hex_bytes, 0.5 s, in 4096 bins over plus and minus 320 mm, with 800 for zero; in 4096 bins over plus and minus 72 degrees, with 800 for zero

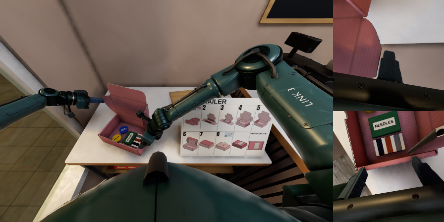R -105 494 281, -42 89 15, 35 1 94, 88. L -368 421 478, 64 56 52, -64 2 77, 0. Base. Head -4 47. Camera 578, 0 73 69, 100 0 0

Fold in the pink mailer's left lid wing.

8008008008008008003397F979782F83A867827FFA800800800800800
